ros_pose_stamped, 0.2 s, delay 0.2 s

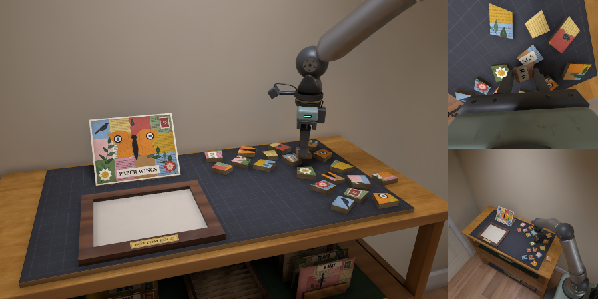R 469 -257 62, 0 0 -100, -46 -89 0, 41. Base. Camera 942 545 449, -28 -87 -40, -95 30 1
pose: {position: {x: 0.4695, y: -0.2574, z: 0.0617}, orientation: {x: -0.972, y: 0.237, z: 0.000, w: 0.000}}
gripper: {position: 0.0415}
base: {forward: 0.0000, left: 0.0000, turn_left: 0.000}

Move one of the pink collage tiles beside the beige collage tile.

pose: {position: {x: 0.4366, y: -0.2710, z: 0.0459}, orientation: {x: -0.997, y: 0.082, z: 0.001, w: 0.002}}
gripper: {position: 0.0386}
